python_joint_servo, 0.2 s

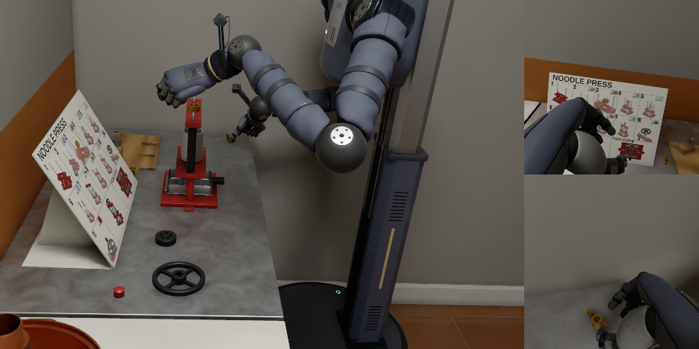R joints -24 10 -8 109 -43 -88 145, 310 -373 35, 49 -28 -83, -49 -87 0, 18, tips 15 24 124, 15 70 125, 6 44 74, -10 40 65, -21 39 59. L joints 25 48 -33 131 29 -69 92, 508 141 323, 25 -62 -74, -93 -37 0, 18, tips 15 -24 124, 15 -70 125, 6 -43 74, -10 -40 66, -22 -39 59. Torso joints 785. Base. Camera 456 1421 738, -12 -90 -42, -99 9 9
right.servo_j([-0.424, 0.169, -0.144, 1.907, -0.759, -1.545, 2.539])
right.gripper.move(0.018)
right.move_thumb(0.015, 0.024, 0.124)
right.move_index(0.015, 0.070, 0.125)
right.move_middle(0.006, 0.044, 0.074)
right.move_ring(-0.010, 0.040, 0.065)
right.move_little(-0.021, 0.039, 0.059)
left.servo_j([0.439, 0.841, -0.576, 2.291, 0.508, -1.200, 1.608])
left.gripper.move(0.018)
left.move_thumb(0.015, -0.024, 0.124)
left.move_index(0.015, -0.070, 0.125)
left.move_middle(0.006, -0.043, 0.074)
left.move_ring(-0.010, -0.040, 0.066)
left.move_little(-0.022, -0.039, 0.059)
torso.move(0.785)
base.move(0.000, 0.000, 0.000)

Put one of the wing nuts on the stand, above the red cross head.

right.servo_j([-0.381, 0.189, -0.148, 1.841, -0.730, -1.528, 2.559])
right.gripper.move(0.017)
right.move_thumb(0.015, 0.022, 0.124)
right.move_index(0.015, 0.071, 0.125)
right.move_middle(0.006, 0.044, 0.075)
right.move_ring(-0.010, 0.040, 0.066)
right.move_little(-0.021, 0.039, 0.060)
left.servo_j([0.437, 0.842, -0.575, 2.292, 0.508, -1.198, 1.609])
left.move_little(-0.021, -0.039, 0.059)
